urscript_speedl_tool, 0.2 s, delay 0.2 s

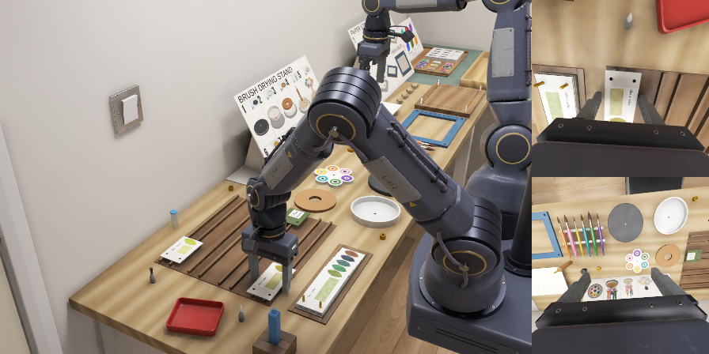R 280 519 1447, 0 100 0, -51 0 -86, 110. L -5 771 937, 0 100 0, -86 0 51, 67. Camera 790, -1 48 87, 100 2 0

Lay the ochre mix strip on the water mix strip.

speedl(in_tool([0.000, 0.000, 0.000, 0.00, 0.00, 0.00]), a=5) # right
rq_move(0) # right
speedl(in_tool([-0.001, -0.003, -0.001, 0.01, 0.00, 0.00]), a=5) # left
rq_move(193) # left
